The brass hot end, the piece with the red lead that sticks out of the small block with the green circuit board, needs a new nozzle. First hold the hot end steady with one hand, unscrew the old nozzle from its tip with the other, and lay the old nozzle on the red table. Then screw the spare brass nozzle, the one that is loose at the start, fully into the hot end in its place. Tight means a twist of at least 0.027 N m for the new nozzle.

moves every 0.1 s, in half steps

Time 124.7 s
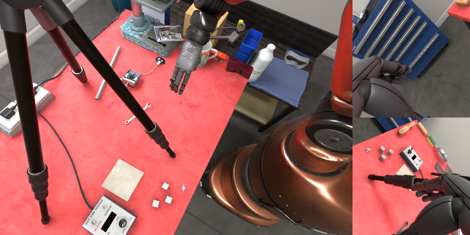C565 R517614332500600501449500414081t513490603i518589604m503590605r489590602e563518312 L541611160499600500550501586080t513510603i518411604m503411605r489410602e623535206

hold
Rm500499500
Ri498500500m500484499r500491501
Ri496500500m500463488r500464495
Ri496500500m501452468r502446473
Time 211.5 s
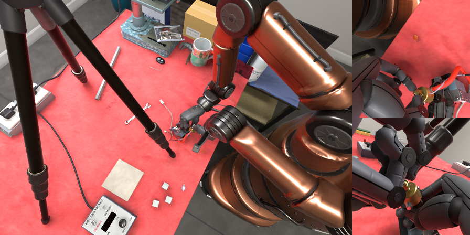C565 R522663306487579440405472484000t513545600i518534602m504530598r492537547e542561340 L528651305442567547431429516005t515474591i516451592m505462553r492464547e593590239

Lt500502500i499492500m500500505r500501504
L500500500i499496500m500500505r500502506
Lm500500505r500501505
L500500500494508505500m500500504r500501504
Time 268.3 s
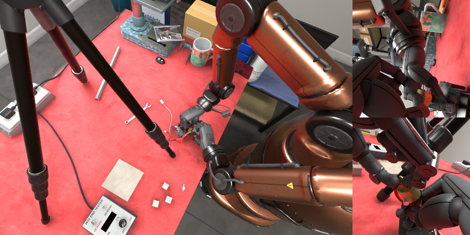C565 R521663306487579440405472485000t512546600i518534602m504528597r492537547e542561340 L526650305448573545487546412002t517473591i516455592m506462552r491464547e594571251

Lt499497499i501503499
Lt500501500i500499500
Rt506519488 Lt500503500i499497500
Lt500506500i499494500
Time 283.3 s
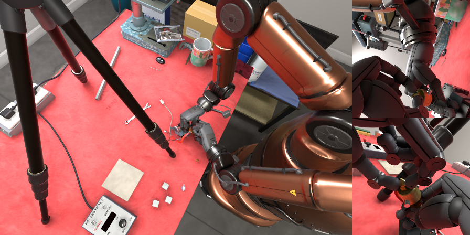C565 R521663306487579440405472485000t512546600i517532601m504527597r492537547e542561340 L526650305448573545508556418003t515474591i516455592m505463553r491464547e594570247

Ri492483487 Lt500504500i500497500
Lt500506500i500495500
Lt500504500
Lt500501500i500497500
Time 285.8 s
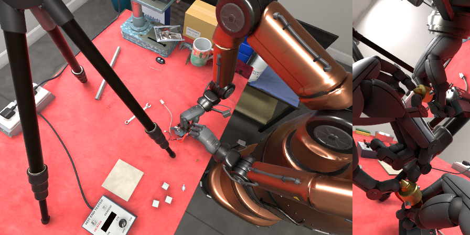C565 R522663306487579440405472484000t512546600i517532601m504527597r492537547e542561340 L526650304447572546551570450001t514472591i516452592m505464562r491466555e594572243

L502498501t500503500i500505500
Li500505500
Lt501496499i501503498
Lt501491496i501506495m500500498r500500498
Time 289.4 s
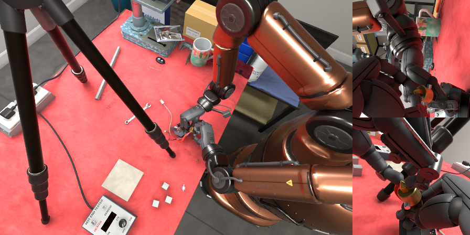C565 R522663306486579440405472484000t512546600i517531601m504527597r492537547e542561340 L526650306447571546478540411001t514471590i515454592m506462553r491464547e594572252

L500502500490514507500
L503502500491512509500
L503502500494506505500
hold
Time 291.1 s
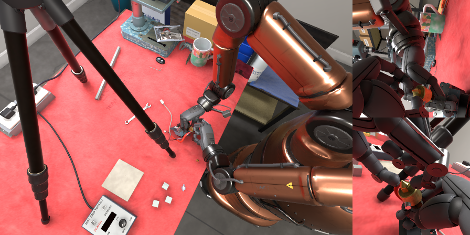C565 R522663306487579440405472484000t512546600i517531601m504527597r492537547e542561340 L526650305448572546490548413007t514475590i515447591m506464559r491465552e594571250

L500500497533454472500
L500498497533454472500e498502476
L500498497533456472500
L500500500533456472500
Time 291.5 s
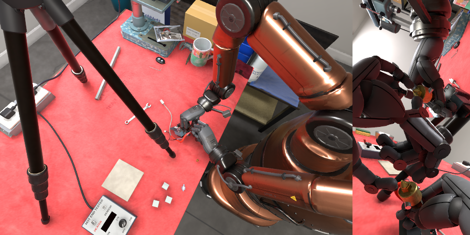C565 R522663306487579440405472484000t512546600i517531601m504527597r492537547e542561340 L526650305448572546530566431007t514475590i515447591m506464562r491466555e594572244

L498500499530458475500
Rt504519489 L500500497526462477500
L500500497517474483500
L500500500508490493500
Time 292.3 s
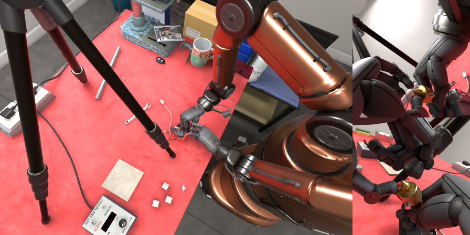C565 R522663306487579440405472484000t512546600i518533602m504527597r492537547e542561340 L526650305447572546558570458007t514475590i515447591m506464562r491466555e593573241

Rt504518489 L502498501498498503500
L502500501498498503500i500505500
Lt500502500i501506500
Li501506500
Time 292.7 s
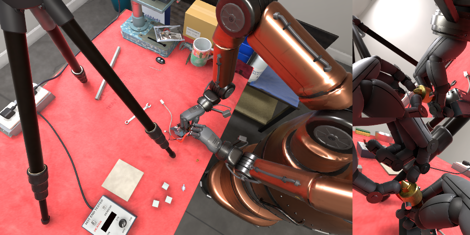C565 R522663306487579440405472484000t512546600i518533602m504527597r492537547e542561340 L526650305446571544558570458002t514473591i515453592m506464562r491466555e593572242

Li501505500
L500500500498504503500t500498499i500502498
L500500500491512509500t501493497i501505496m500500499r500500499
L502500501487518511500t502489495i502508494m500500497r500500497
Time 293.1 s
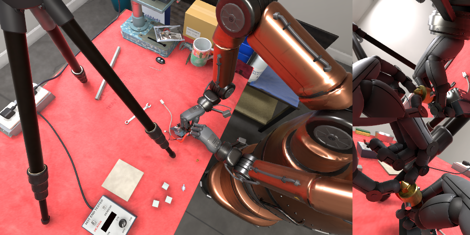C565 R522663306487579440405472484000t512546600i518532602m504527597r492537547e542561340 L526650305445571544554570453001t514473590i516455591m506464562r491466555e593572242

L502498501485520511500t501492496i501507495e500494510
L502498501485520511500t501491496i502509495m500500497
L502500501486520512500m500500497r500500498
Rt505519489 L500500500485520514500t501492497i502508496r500500498
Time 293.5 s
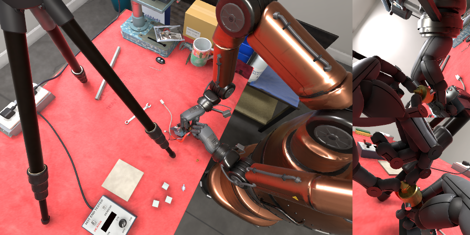C565 R522663306486579440405472484000t512546600i517532601m504527597r492537547e542561340 L526650305445571545537568437000t515472590i516455592m506464558r491466551e594572244

L502500501485520511500t500495498i501505497m500500497r500500498
L502500501485520511500t500494498i501507496r500499498
L502500501486520512500t500493497i499508495m500500497r500499498
L500500500486518512500t501492496i501509494r500499498
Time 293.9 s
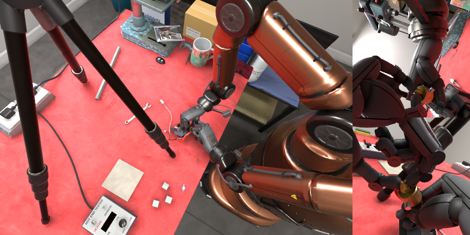C565 R522663306486579440405472484000t512545600i517532601m504527597r492537547e542561340 L526650305446571545521563425000t514472590i516455592m506464555r491465549e594571245

L502500501485518511500t502491496m500499498r500499498
L502500501489516509500i502510494
Lt501490495r500499499
L500500500499502502500t501489495i503512493
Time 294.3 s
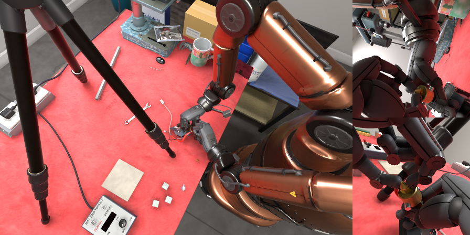C565 R522663306486579440405472485000t512545600i517532601m504527597r492537547e542561340 L526650305446571545511558420001t515472590i516454592m506463553r491464547e594571247

Li502512492
hold
L500502500496502502500
L500502500494508505500
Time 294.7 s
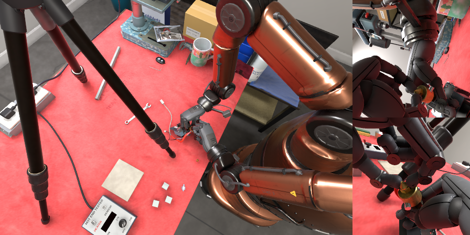C565 R522663306486579440405472485000t512545600i517532601m504527597r492537547e542561340 L526650305445571544509557418000t515472590i516455592m506463553r491464547e594571247

L502502501491514509500
L502502501489516509500
L502502501489514509500
L502502501489514509500
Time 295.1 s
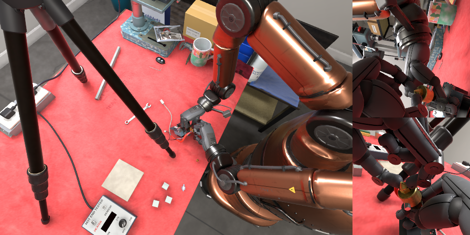C565 R522663306486579440405472485000t512545600i517532601m504527597r492537547e542561340 L526650306446571544497551414000t515472590i516454592m506463553r491464547e594571249

L502502501489516509500
L502502501489516509500
Rt505520488 L503502500490512507500
hold
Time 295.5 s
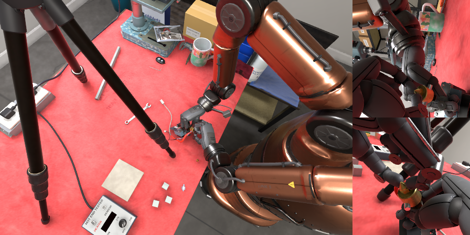C565 R522663306486579440405472485000t511545600i517532601m504527597r492537547e542561340 L527650306446571544485543411000t515472591i516454592m506463553r491464547e594570251

hold
Lt500492496i502509495
Lt500497499i501503499
Lt500501500i500499500
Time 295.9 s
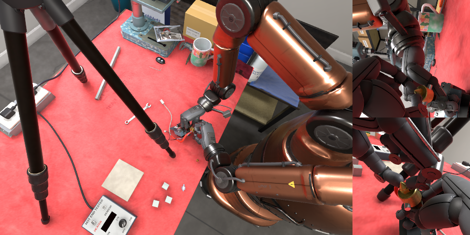C565 R522663306486579440405472485000t511545600i517531601m504527597r492537547e542561340 L527650306446571544485543411001t515472591i516454593m506463553r491464547e594570251

Lt500504500i500497500
Lt500506500i499495499
L500502500i499492499m500501504r500501504
Rt505519488 Lt500501500i499492499m500501506r500502505
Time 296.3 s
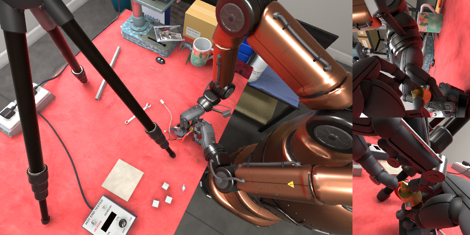C565 R522663306486579440405472485000t512546600i517531601m504527597r492537547e542561340 L527651306446572544485543411007t515476591i515449592m506463554r491464548e594571251

Lt500498500i500496500m500501507r501502506
L500498500503496500500i499500500m500500505r500501504
Rt505518489 L500498500517480487500i500502500m500500503r500500503
L498498499530460475500m499499502r500500502
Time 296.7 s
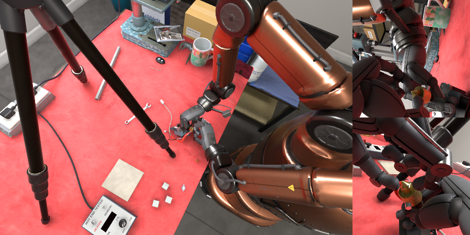C565 R522663306487579440405472484000t512546600i517531601m504527597r492537547e542561340 L527651306446571544492548413007t515475591i515446592m506464561r491466554e594571249

L500498497537452470500e497504473
L500500497538450468500r500500501
L500500497538448471500m500500501
L500500497538448471500
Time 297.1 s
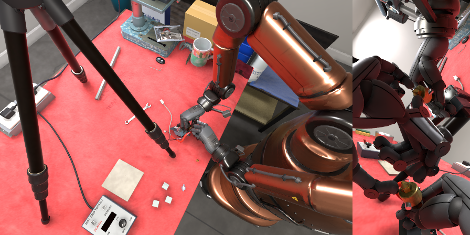C565 R522663306487579440405472484000t512546600i517531601m504527597r492537547e542561340 L526650305445571544540569440007t515474591i515446592m505463562r491466555e594572244

L500500497538450468500
L500500497538450468500
L500500497533454472500e498506506
L498500499526462477500
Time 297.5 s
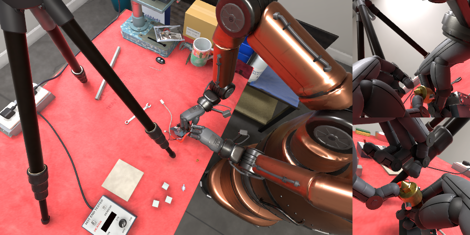C565 R522663306487579440405472484000t512546600i517531601m504527597r492537547e542561340 L526651304446571544569568474007t515474591i515446592m505464562r491466555e593573242

L500500500517478487500
hold
hold
hold
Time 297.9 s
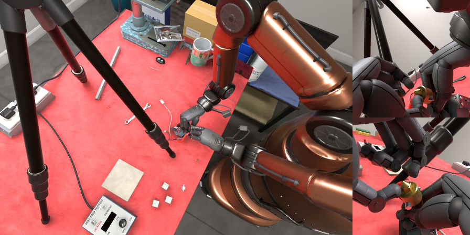C565 R522663306487579440405472484000t512546600i517531601m504527597r492537547e542561340 L526651304446571544574565486007t515474591i515446592m505464562r491466555e593573242

L500498500501496498500t500496500i501505500
L502498501501492498500
Li501505500
L500500503500498500500t499502500i500505500
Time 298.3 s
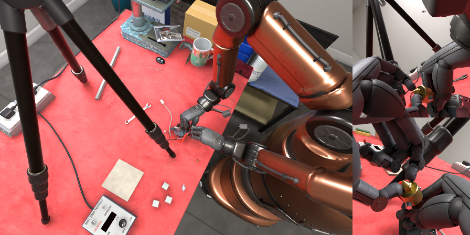C565 R522663306487579440405472484000t512546600i517531601m504527597r492537547e542561340 L526651305445571543575565489002t515472591i516451592m505463563r491466555e593573243

Lt500503500i500505500
L500498500500502500500i500505500
L500498500494508505500t500498499i500502499
L500500500489516509500t501493497i501505496m500500498r500500499
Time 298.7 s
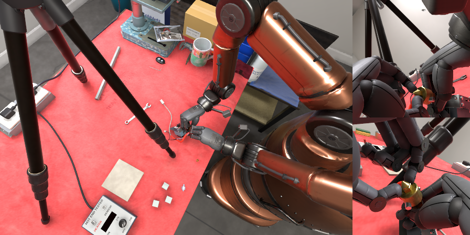C565 R522663306487579440405472484000t512546600i517531601m504527597r492537547e542561340 L526650305445571543574566486002t515474591i516455592m505463562r491466555e593573243

L500500500486520512500t501492497i501505496m500500497r500500497
L500498500485520511500t500496498i500502498
L502498501485520511500t500497499m500500497
L500500503486520512500i501503498r500500498
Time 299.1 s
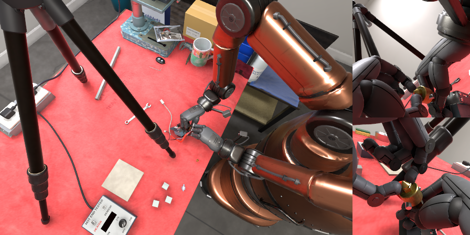C565 R522663306487579440405472484000t512546600i517531601m504527597r492537547e542561340 L526650305445571543563570466001t515472590i516454591m505463559r491466552e593572243

L499500502486520512500t500495499i501505498m500500498r500499498
L500500500485518511500t500495498i501506497m500500497r500500498
Lt500494498i501507497r500500498
L500500503498504503500t500493497i502508496r500500498
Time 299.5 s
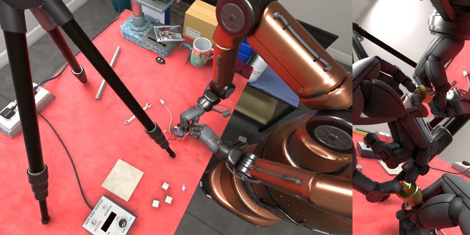C565 R522663306487579440405472484000t512546600i517531601m504527597r492537547e542561340 L526650305445571543555570454001t515472590i516454592m505463556r491466550e594572243

Lm500500498r500499498
L500502500500500500500t499492497i501509495m500500498r500499498
Lt499491496i500509494
Lt500493497i500508495
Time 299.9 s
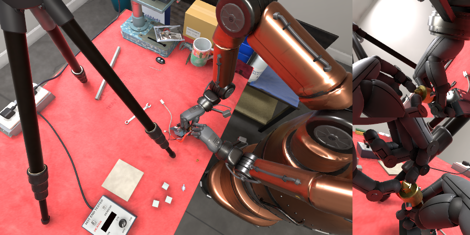C565 R522663306486579440405472485000t512546600i517531601m504527597r492537547e542561340 L526650305444571543554570454001t514472590i516454592m505463554r491465548e594572243

Rt504518489 Lt501498499i501503498
Lt502502500i502499500m500500501r500500501
Lt501504500i501497500
Lt501506501i502495500
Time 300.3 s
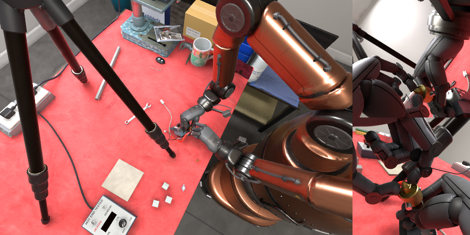C565 R522663306487579440405472484000t511546600i517531601m504527597r492537547e542561340 L526650305445571543554570454004t516474590i517452592m505463555r491465549e594572243

Lt499512500i500483499m500500504r500501503
Lt498507500i497483499m500500505r500501504
L500498500i497490500m500500505r500501505
Li497499500m500500504r500501504
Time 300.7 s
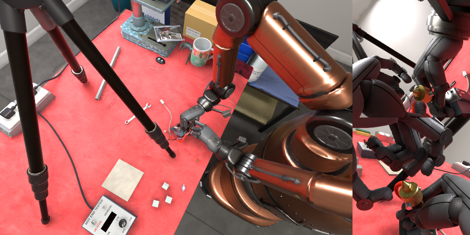C565 R522663306487579440405472484000t511546600i517531601m504527597r492537547e542561340 L526651305444571543554570454020t515482591i516437591m505464559r491466552e593572243

Lm500500503
L504496498r500500502
L514482491
L524466478
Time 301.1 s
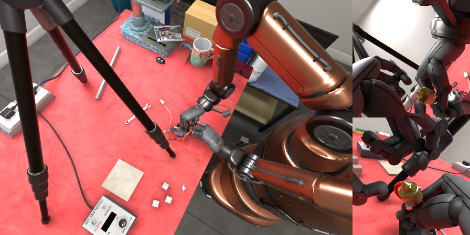C565 R522663306487579440405472484000t511546600i517531601m504527597r492537547e542561340 L527649304444571543554570454018t514482590i514439592m505464562r491466555e594570242

L526456457498500496500
L521454441493500490500
L510462425486500482500
L498470417482500477500
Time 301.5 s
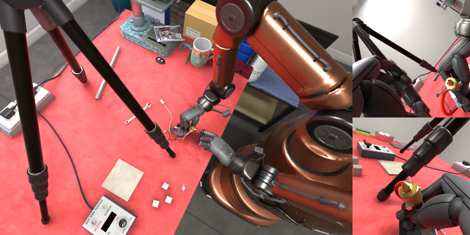C565 R522663306487579440405472484000t511546600i517531601m504527597r492537547e542561340 L531639289452579537561561449018t514482590i514439592m505464562r491466555e598556234

L492474415482500474500
L492474420480502473500e533450462
L491476427480502476500
L491478434484500478500
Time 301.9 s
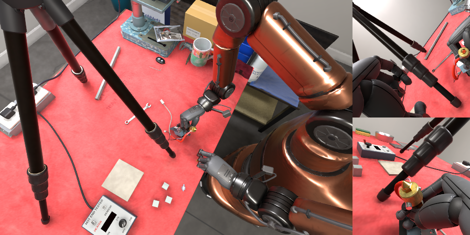C565 R522663306487579440405472484000t511546600i517531601m504527597r492537547e542561340 L530635272468591525570541441018t514482590i514439592m505464562r491466555e605546225

L496482445487500481500
L496484450487500483500
L495488459489500487500e514498468
L495490466491500491500e507490498
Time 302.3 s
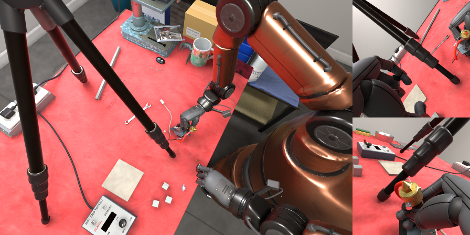C565 R522663306487579440405472484000t511546600i517531601m504527597r492537547e542561340 L529632261478596517574527439018t514482590i514439592m505464562r491466555e609545215

L497494483495500494500e503490510
Le501496506
hold
hold
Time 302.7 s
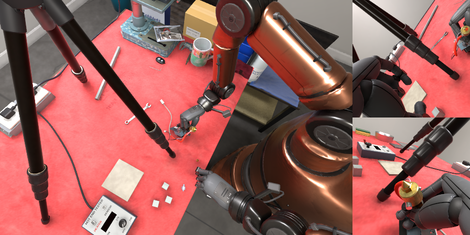C565 R522663306487579440405472484000t512546600i517531601m504527597r492537547e542561340 L529631260480597515575525438018t514482590i514439592m505464562r491466555e610543216

R498480503i493485488
R494460505502502501500
R491440509502504501500
R489426512499506502500
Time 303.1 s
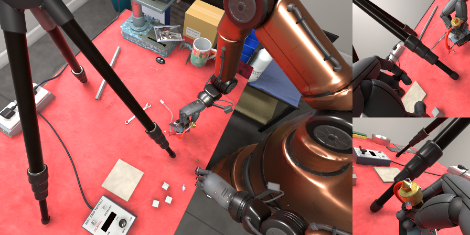C565 R520653307485579440405472486000t512546600i517531600m504527597r492537547e544553338 L529631260481597515575525438018t514482590i514439592m505464562r491466555e610543216

R484420518499510502500
R480420525502514501500
R472426534502518501500
R468432544502524501500 L501498498
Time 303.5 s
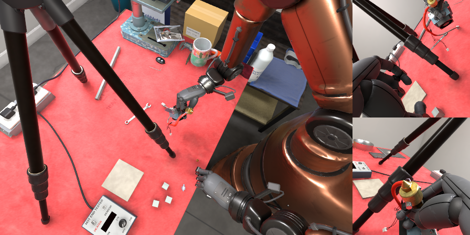C565 R514637314477579443404471498000t512546600i517531600m504527597r492537547e550537331 L529631260480597515575525438018t514482590i514439592m505464562r491466555e610543216

R465436551503528502500
R464438553503530502500
R465440551502530501500
R464438553502530501500
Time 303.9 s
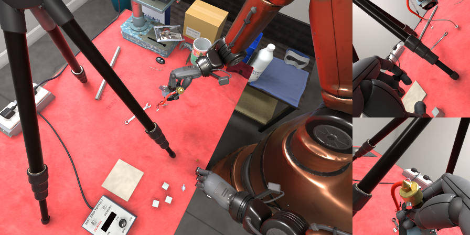C565 R506623325465580451406470519000t512546600i517531600m504527597r492537547e556526323 L529631260481597515575525438018t514482590i514439592m505464562r491466555e610543216

R463442555503530502500
R463448557503532502500
R464462563502536501500
R461474571502540501500
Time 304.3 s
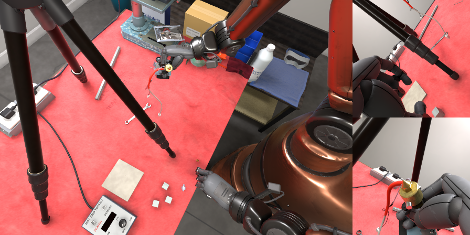C565 R498614337454580461413469538000t512546600i517531600m504527597r492537547e560520318 L529631260480597515575525438018t514482590i514439592m505464562r491466555e610543216

R460486572503542502500
R460494575504542501500
R461496573503542500500
R463496572503542500500
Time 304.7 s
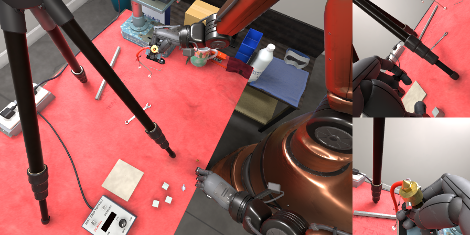C565 R489612354444580478429468563000t512546600i517531600m504527597r492537547e558521318 L529631260480597515575525438018t514482590i514439592m505464562r491466555e610543216

R465496569503538500500
R468498561503534500500
R472498552503530500500
R477496542503526500500
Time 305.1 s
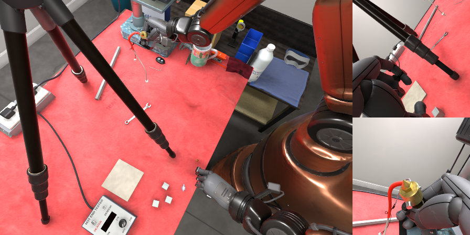C565 R481612369441580496450467580000t512546600i517531600m504527597r492537547e555524318 L529631260480597515575525438018t514482590i514439592m505464562r491466555e610543216

R481496533503520500500e489510505
R487496525503514500500
R494498515502508501500
hold
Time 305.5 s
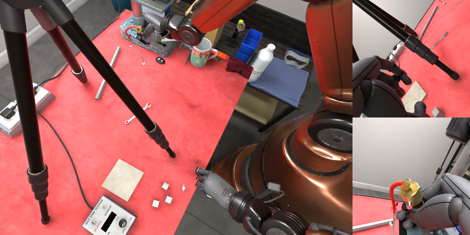C565 R478612374440580502458466584000t512546600i517531600m504527597r492537547e553526319 L529631260480597515575525438018t514482590i514439592m505464562r491466555e610543216

hold
hold
hold
hold
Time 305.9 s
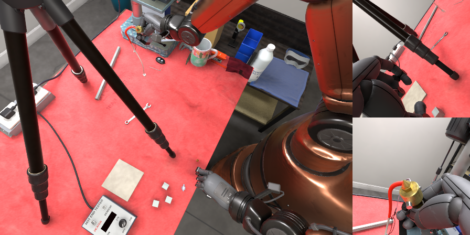C565 R478612374440580502458466584000t512546600i517531600m504527597r492537547e552526319 L529631260480597515575525438018t514482590i514439592m505464562r491466555e610543216

R503496500
hold
Ri493485489
R502498501
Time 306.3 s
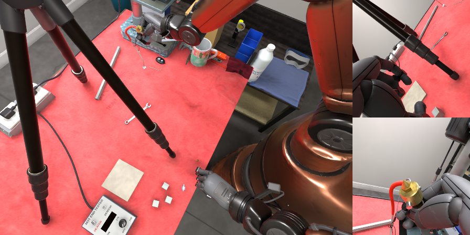C565 R479611374440580502458466584000t512546600i517532601m504527597r492537547e553526319 L529631260480597515575525438018t514482590i514439592m505464562r491466555e610543216

hold
hold
hold
hold
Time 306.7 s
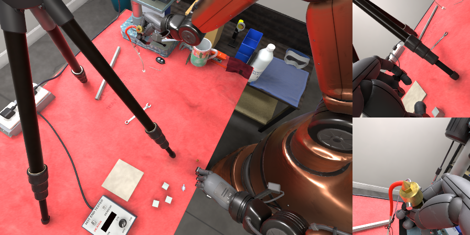C565 R479611374440580502458466584000t512546600i517532601m504527597r492537547e553526319 L529631260480597515575525438018t514482590i514439592m505464562r491466555e610543216

hold
hold
hold
Ri492483487
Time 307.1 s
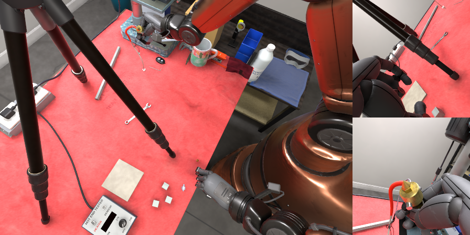C565 R479611374440580502458466584000t512546600i517532601m504527597r492537547e553526319 L529631260480597515575525438018t514482590i514439592m505464562r491466555e610543216

hold
hold
hold
hold
